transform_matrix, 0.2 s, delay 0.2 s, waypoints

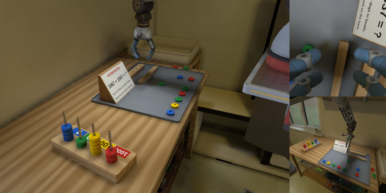R 822 -140 179, -1 0 -100, 94 35 -1, 44, tips 18 -30 147, 18 30 146, -18 30 146, -18 -30 146. Base. Camera 178 822 587, 48 -73 -49, -83 -55 1
matrix: -0.351 0.936 -0.010 0.822 0.936 0.351 -0.004 -0.140 0.000 -0.011 -1.000 0.179; gripper: 0.044; thumb: 0.018 -0.030 0.147; index: 0.018 0.030 0.146; middle: -0.018 0.030 0.146; ring: -0.018 -0.030 0.146
base: 0.000 0.000 0.000

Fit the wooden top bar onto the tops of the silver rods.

matrix: -0.260 0.966 -0.005 0.852 0.966 0.260 -0.009 -0.229 -0.008 -0.007 -1.000 0.137; gripper: 0.045; thumb: 0.019 -0.030 0.147; index: 0.018 0.031 0.146
base: 0.001 0.000 0.000
